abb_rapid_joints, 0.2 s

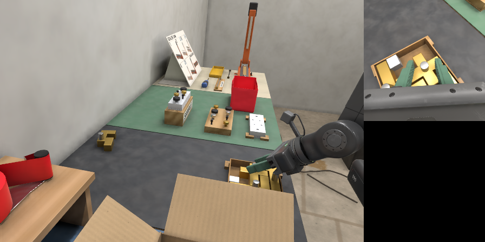R joints -22 41 127 -120 41 -14, 495 78 49, 66 -34 -67, -46 -89 0, 40. Torso joints 430. Base. Camera 584 705 450, 18 -89 -42, -97 -22 5
MoveAbsJ [-22.4,40.7,127.2,-120.0,41.1,-13.9], vmax, fine, tool0;
g_MoveTo 40.0;
Set_torso [430.0];
Set_base [0.0,0.0,0.0];

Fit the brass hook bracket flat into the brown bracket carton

MoveAbsJ [-22.6,39.2,127.4,-118.4,40.6,-15.7], vmax, fine, tool0;
